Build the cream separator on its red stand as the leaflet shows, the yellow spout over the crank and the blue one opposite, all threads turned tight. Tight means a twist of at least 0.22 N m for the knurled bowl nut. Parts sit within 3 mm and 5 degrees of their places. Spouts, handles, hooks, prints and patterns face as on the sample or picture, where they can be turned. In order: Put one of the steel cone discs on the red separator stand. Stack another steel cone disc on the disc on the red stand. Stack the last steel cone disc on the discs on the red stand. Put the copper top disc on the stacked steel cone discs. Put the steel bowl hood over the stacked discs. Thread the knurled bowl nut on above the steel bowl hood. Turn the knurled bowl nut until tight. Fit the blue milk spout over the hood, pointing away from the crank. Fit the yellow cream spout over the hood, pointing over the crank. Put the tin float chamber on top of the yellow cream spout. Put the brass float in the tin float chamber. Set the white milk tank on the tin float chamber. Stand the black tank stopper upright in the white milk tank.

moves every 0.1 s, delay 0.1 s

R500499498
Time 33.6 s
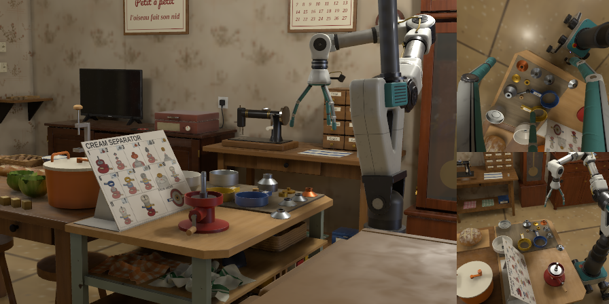C509 R583562835500600500447500415175t500404700i583548700m417548700e672476829

R500498498t500506500i495497500m505497500
Rt500512500i490494500m510494500
Rt500512500i490494500m510494500
R500498499t500511500i491495500m509495500
Rt500511500i490495500m510495500
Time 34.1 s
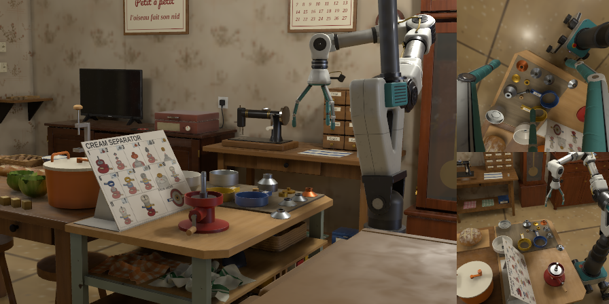C509 R583562835500600500447500415156t500416700i573542700m427542700e671476829

Rt500511500i491495500m509495500
Rt500511500i491495500m509495500
Rt500511500i491494500m509494500
Rt500511500i491494500m509494500
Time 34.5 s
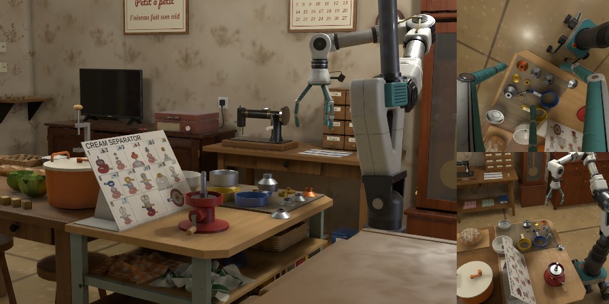C509 R583561835500600500447500415129t500430700i562536700m438536700e671476829

Rt500511500i490494500m510494500
R500498497t500511500i490495500m510495500
R500497497t500511500i490495500m510495500
Rt500512500i490494500m510494500
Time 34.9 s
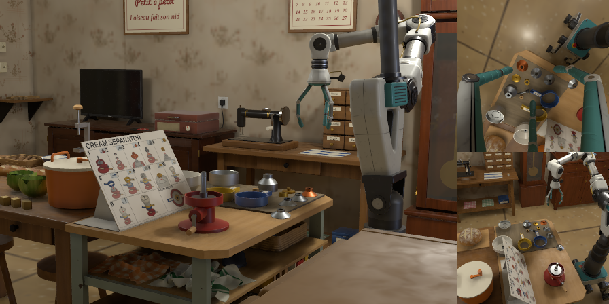C509 R583561835500600500447500415100t500445700i549528700m451528700e671476829

Rt500512500i490494500m510494500
Rt500512500i490494500m510494500
Rt500511500i489494500m511494500
Rt500505500i495497500m505497500
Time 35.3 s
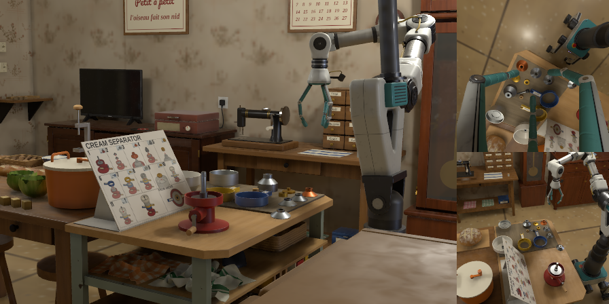C509 R583561835500600500447500415070t500461700i537521700m463521700e671476829

Rt500503500i495497500m505497500
Rt500507498i492496498m508496498 B501501500
Rt500501500i497498500m503498500 B507507500
R500499498t500499500 B516516500
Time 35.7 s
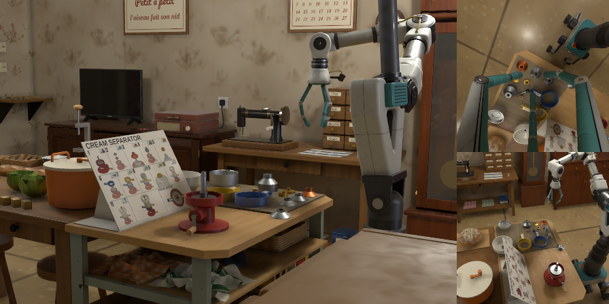C509 R583561835500600500447500415051t500469699i528516699m472516699e671476829

B521521500
B518518500
hold
hold
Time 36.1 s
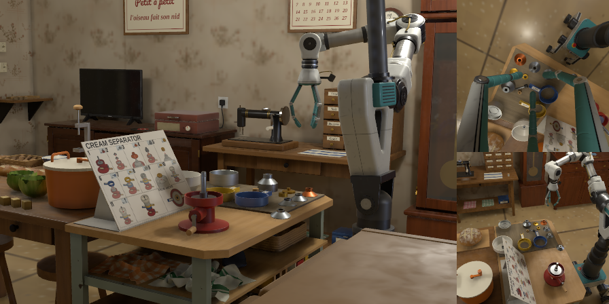C509 R573561832500600500447500415051t500468699i528516700m472516700e661475826

hold
hold
hold
hold
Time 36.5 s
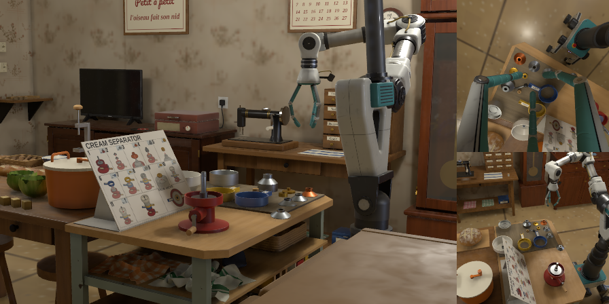C509 R574561833500600499447499415051t500468699i528516700m472516700e662477827

hold
R499498497 B500500500
R501499499
R503500501500498501500
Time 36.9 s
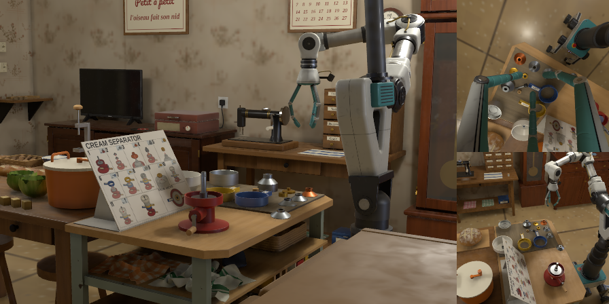C509 R573561833500600500447500415051t500468699i528516700m472516700e661476827

R506501503500496501500e509509501
R508502505500493501500e512510501
R511504507500491501500e514512500
R514505508499489502500e518516501
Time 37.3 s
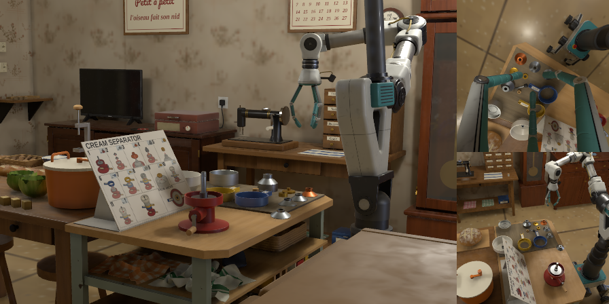C509 R575562834499600500450499413051t500468699i528516700m472516700e664478827

R516507509499486502500e520519501
R517509509499484502500e522522501
R518513509500481502500e522526502
R518515508499478503500e523529502
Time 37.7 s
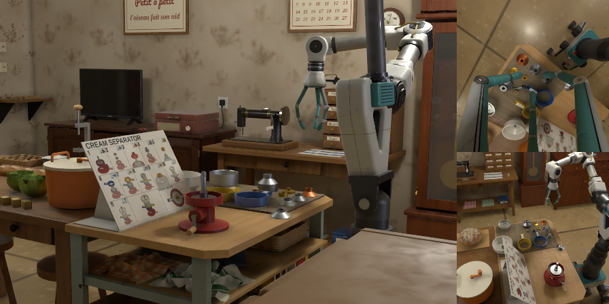C509 R579564838497600498463497407051t500468699i528516700m472516700e670483827

R517518506499475504500e523532502
R515520505499472504500e521535503
R512523503499469504500e518538505
R508526501499467504500e515539506
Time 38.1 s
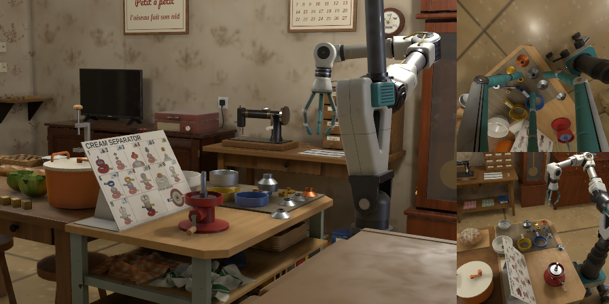C509 R585570840493600495490495401051t500468699i528516700m472516700e677493827

R505528498500464505500e511540507
R501529495500462505500e509541508
R497529493500460505500e504541510
R493529491501458505500e499539511
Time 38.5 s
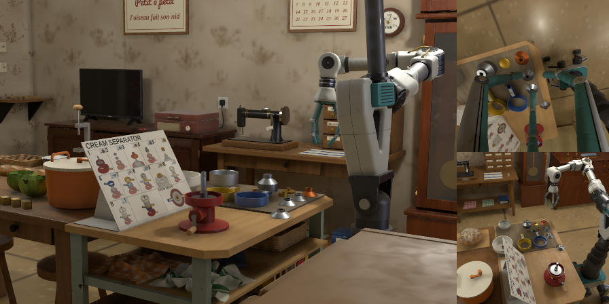C509 R587579840490599491530494405051t500468699i528516700m472516700e681506830

R489528489502456506500e495537511
R486526487502454506500e489535513
R483524486503453505500e486530514
R481522486504453505500e482526515
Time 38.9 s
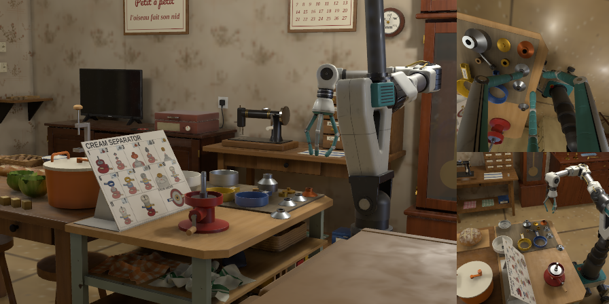C509 R584589837489599487572499431051t500468699i528516700m472516700e680519834

R480521486505453504500e479521515
R480517487505454504500e478518514
R480515488505455503500e477515514
R481512490506457503500e477512514
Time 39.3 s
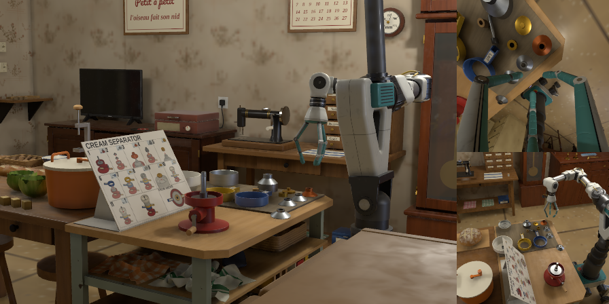C509 R578597833492599487597505478051t500468699i528516700m472516700e672527839

R482510491506458502500e478509512
R484507492506461501500
R486506493506464500500e480504510
R487505495506467500500e482498509
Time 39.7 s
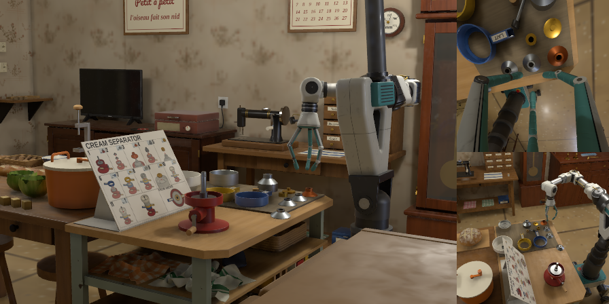C509 R572601830495599490596507527051t500468699i528516700m472516700e664531843

R489503497506470500500e485491507
R491501498506474500500e487489506
R493500499505478499500
R495500499504483499500
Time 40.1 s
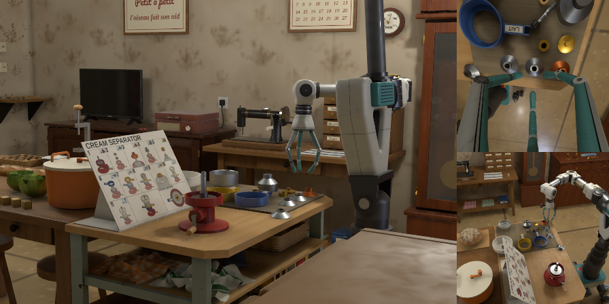C509 R568603830498600495580504560051t500468699i528516700m472516700e657530846

R496499500503487499500
R498499499502491499500
hold
R500499499501498500500
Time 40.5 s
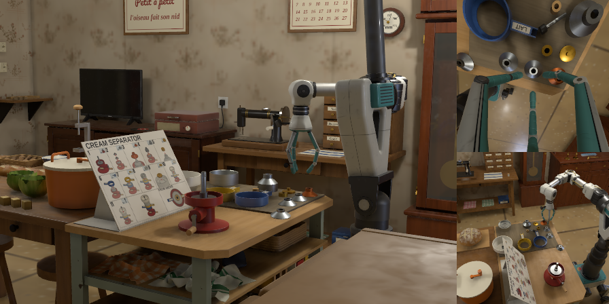C509 R567603830500600499568501573051t500468699i528516700m472516700e654529847

R500499499
hold
hold
R500507498i499499500m501499500
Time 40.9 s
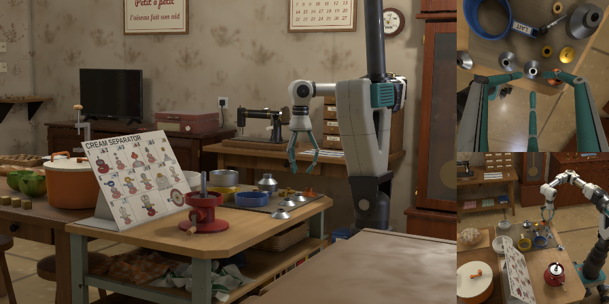C509 R566603831500600500567500574051t500468699i528516700m472516700e654529847

R501517499t500511498i485492496m515492496
R501531499t500502500i498499500m502499500
R501541500t500507499i491495498m509495498
R501544499t500497501i506503502m494503502
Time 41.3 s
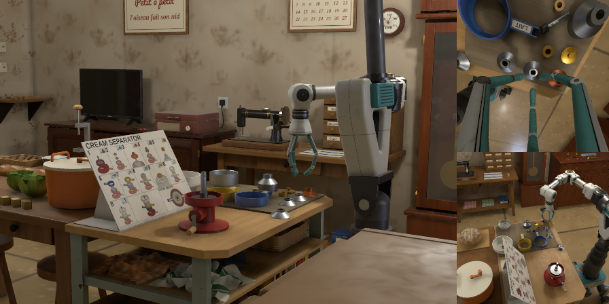C509 R566608831500600500567500574033t500474698i519511698m481511698e653530847

R501540499e497506500
R501531499t500497501e497504500
R501522499e498502500
hold
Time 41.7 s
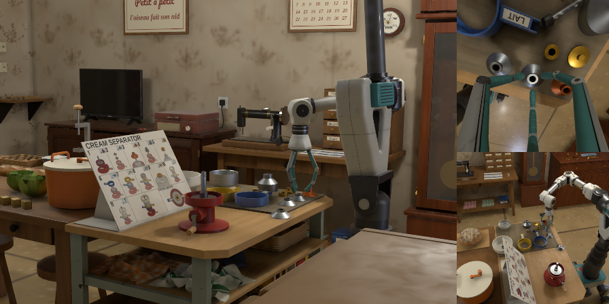C509 R567622831500600500567500574043t500472699i524514700m476514700e652532848

R500504499
hold
hold
R500499499t500503500i497499500m503499500
